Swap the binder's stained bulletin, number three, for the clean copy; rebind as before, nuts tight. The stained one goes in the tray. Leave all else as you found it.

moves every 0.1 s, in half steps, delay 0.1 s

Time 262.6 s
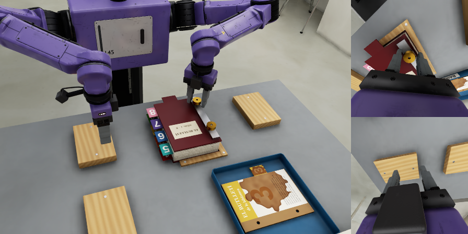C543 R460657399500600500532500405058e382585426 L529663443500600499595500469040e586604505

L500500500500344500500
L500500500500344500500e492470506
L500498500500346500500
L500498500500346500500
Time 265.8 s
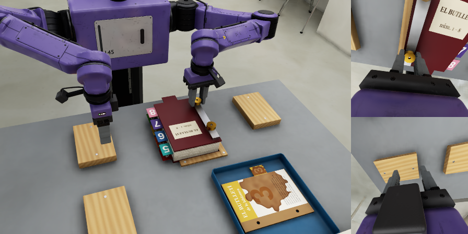C543 R460657399500600500532500405058e382584426 L529663443500600500404500473028e588618502

Re499500501 L500500500500656500500e498534493
L500500500500656500500
L500500500500656500500
L500500500500648500500e497538494
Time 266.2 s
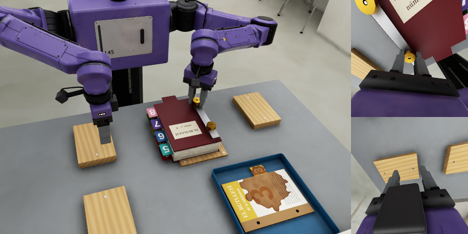C543 R460657399500600500532500405058e382584426 L529663443500600500415500553028e588623501

L500500500500610500500
hold
hold
hold
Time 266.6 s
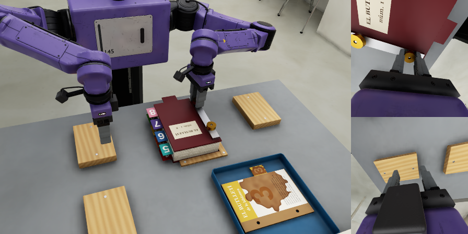C543 R460657399500600500532500405058e382584426 L529663443500600500456501590028e587628500

hold
hold
L500500500500456500512
L500500500500408500500
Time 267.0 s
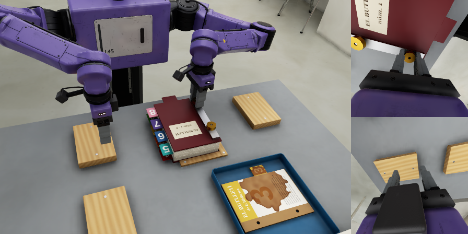C543 R460657399500600500532500405058e382584426 L529663443500600500458501591028e587628500

L500500500500370500500e506468506
L500498500500354500500
L500498500500348500500e504472507
L500498500500346500500
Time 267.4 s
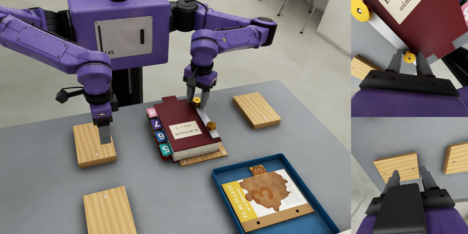C543 R460657399500600500532500405058e382585426 L529663443500600500412500547040e587624501

L499500501500344500500
L499500501500344500500e502466510
L500500500500344500500
L500500500500344500500e500470508
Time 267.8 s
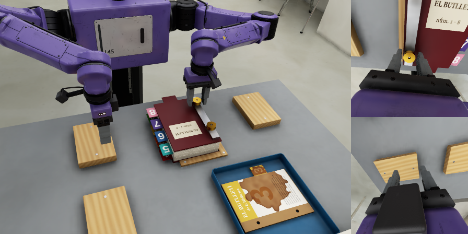C543 R460657399500600500532500405058e382584426 L529663443500600500406500467040e588619502

L500498500500344500500
L500498500500346500500e497474503
L500500500500346500500
L500500500501346499500
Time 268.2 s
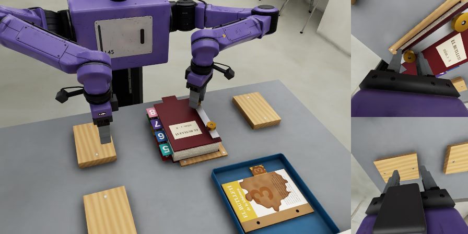C543 R460657399500600500532500405058e382584426 L529663443500600500461500408040e588614503

L500500500501344499500e497468506
L500498500501344499500
L501498501500344500500e494472506
L500500500500344500500
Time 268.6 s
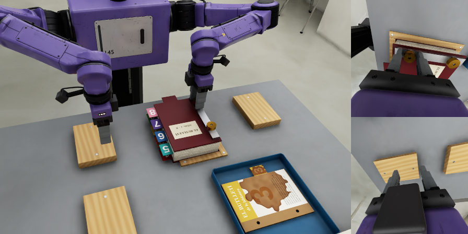C543 R460657399500600500532500405058e382584426 L529663443500600500541500409040e587609504

L500500500500344500500e494472506
L500500500500344500500
L500500500500344500500e492472503
L500500500500344500500
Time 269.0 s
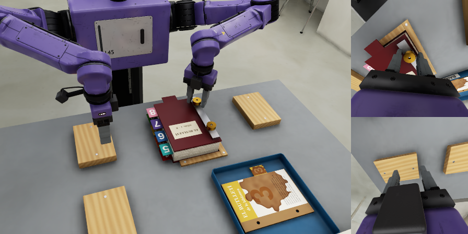C543 R460657399500600500532500405058e382584426 L529663443500600500595500469040e586605505

L500500500500346500500
L500498500500346500500e489464506
L500498500500346500500
L500500500500344500500e487466504
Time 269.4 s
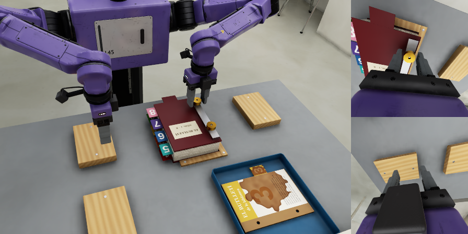C543 R460657399500600500532500405058e382584426 L529663443500600500587500549040e585599506

L501500501500344500500
L501500501500352500500e485464505
L500500500500390500500
L500498500500442500460
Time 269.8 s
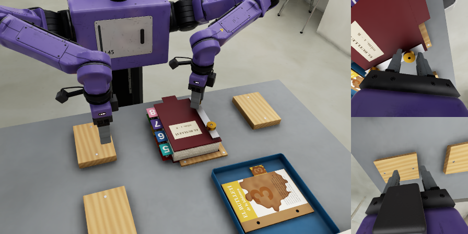C543 R460657399500600500532500405058e382584426 L529663443500600499525501597040e582593507

L500498500500518500500e503510497
L500500500500580500500
L500500500500624500500
L500500500500644500500e515538495
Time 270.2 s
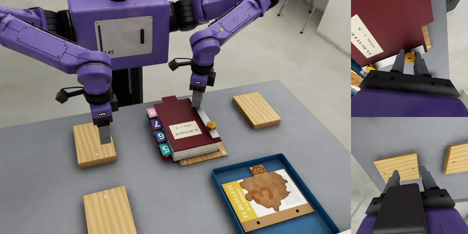C543 R460657399500600500532500405058e382584426 L529663443500600500532500595027e582593507

L500500500500652500500
L500500500500654500500e514542494
L500500500500656500500
L500500500500656500500e511538494
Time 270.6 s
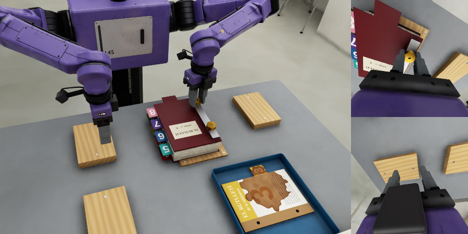C543 R460657399500600500532500405058e382584426 L529663443500600500590500543027e584598506

L500500500500656500500
L500500500500656500500e510534496
L500500500500656500500
L500500500500656500500e508538494
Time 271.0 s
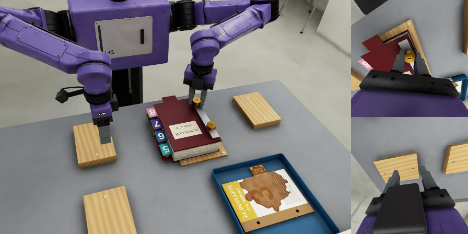C543 R460657399500600500532500405058e382584426 L529663443500600499593500462027e586604505

L500500500500656500500
L500500500500656500500
L500500500500656500500e506530497
L500500500500654500500
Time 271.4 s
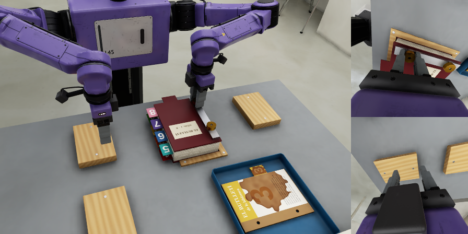C543 R460657399500600500532500405058e382584426 L529663443500600499535499406027e587609504

L500500500500654500500e504532496
L500500500500656500500
L500500500500656500500e503532494
L500500500500656500500
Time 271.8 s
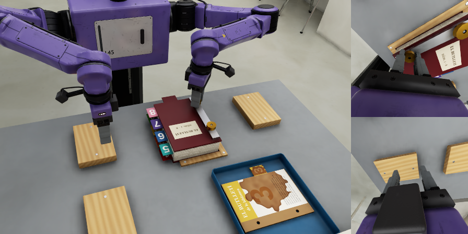C543 R460657399500600500532500405058e382585426 L529663443500600499455500411027e587614503

L500500500500656500500e500534492
L500500500500656500500
L500500500500656500500
L500500500500656500500e500536492
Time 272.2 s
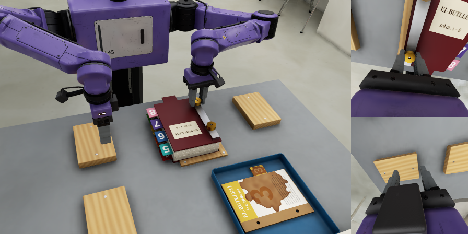C543 R460657399500600500532500405058e382584426 L529663443500600499404500473027e588618502

L500500500500656500500
L500500500500654500500
L500500500500654500500e496538490
L500500500500648500500
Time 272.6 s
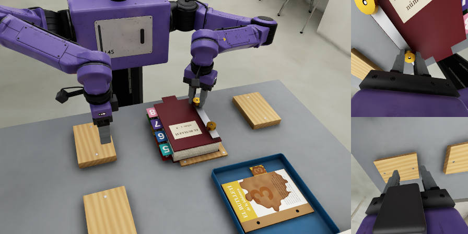C543 R460657399500600500532500405058e382584426 L529663443500600500415500553027e588624502

L500500500500610500500
L500500500500566500500
hold
hold
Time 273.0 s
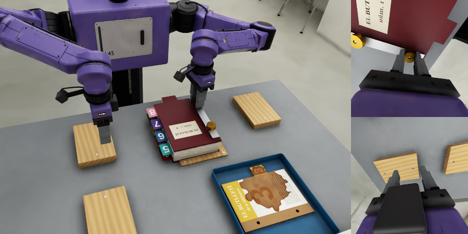C543 R460657399500600500532500405058e382585427 L529663443500600500457500590027e587628501

hold
hold
L500500500500454500513
L500500500500408500500
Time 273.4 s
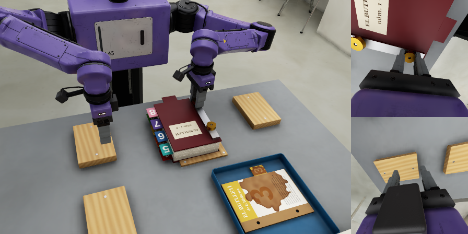C543 R460657399500600500532500405058e382585427 L529663443500600500459500591027e587628501

L500500500500368500500e504470504
L500498500500354500500
L499500501500348500500
L499500501500346500500
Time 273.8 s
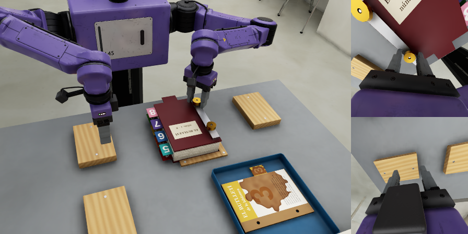C543 R460657399500600500532500405058e382585427 L529663443500600500412500547040e588624501

L500500500500344500500e499468504
L500498500500344500500
L500500500500344500500
L500500500500344500500e500468508
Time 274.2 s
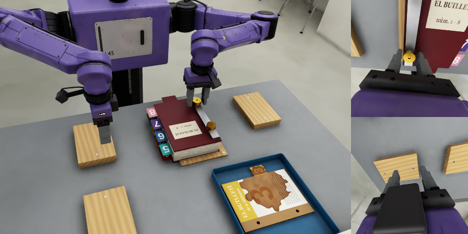C543 R460657399500600500532500405058e382585427 L529663443500600500406500467040e588619502

L500500500500344500500
L500498500500344500500e499472507
L500498500500346500500
L500500500500346500500e496474504
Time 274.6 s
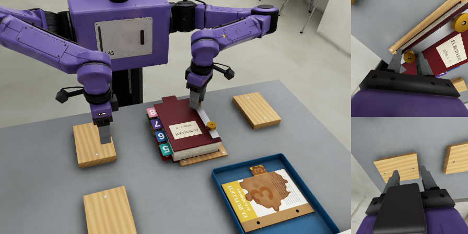C543 R460657399500600500532500405058e382585427 L529663443500600499461499408040e587614503

L500500500500346500500
L500500500500344500500
L500498500500344500500e494472503
L500498500501344501500
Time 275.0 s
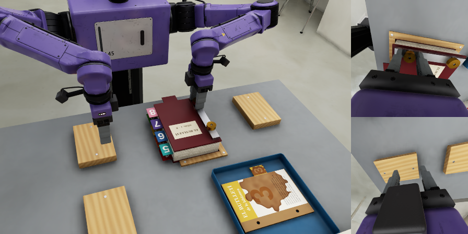C543 R460657399500600500532500405058e382585427 L529663443500600499541499409040e587609504

L500500500501344501500
L500500500500344500500e493470504
L500500500501344499500
L501500501501344499500
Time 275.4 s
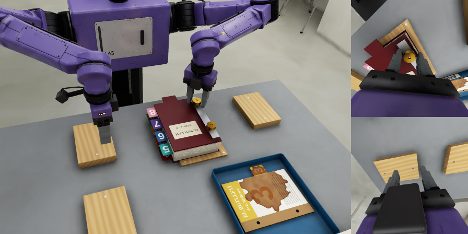C543 R460657399500600500532500405058e382585427 L529663443500600499595500469040e586604505

L500498500500344500500e489464506
L500498500500346500500
L500500500500346500500e489464509
L500500500500346500500
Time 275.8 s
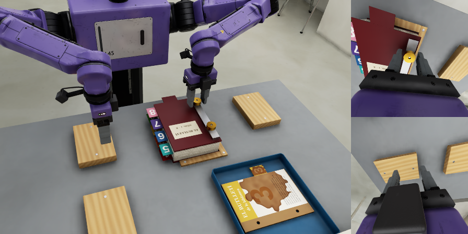C543 R460657399500600500532500405058e382585427 L529663443500600500587500549040e584599506

L500500500500344500500e485462507
L500500500500352500500
L500498500500390500500
L501498501500442500460
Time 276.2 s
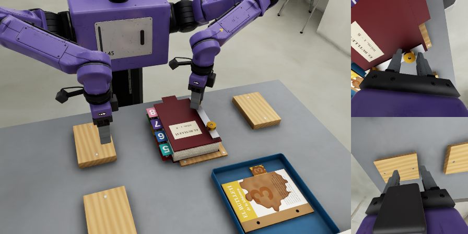C543 R460657399500600500532500405058e382585427 L529663443500600500525500597040e582593507

L500498500500518500500e506510500
L500500500500580500500
L500500500500624500500e520538497
L500500500500644500500
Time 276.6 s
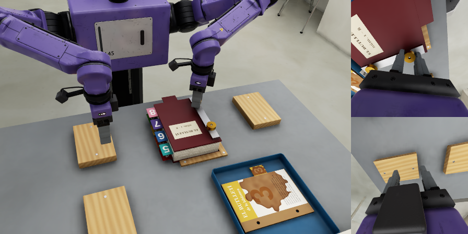C543 R460657399500600500532500405058e382585427 L529663443500600500532500595028e581592507

L500500500500652500500e518546493
L500500500500654500500
L500500500500656500500
L500500500499656501500e513540496
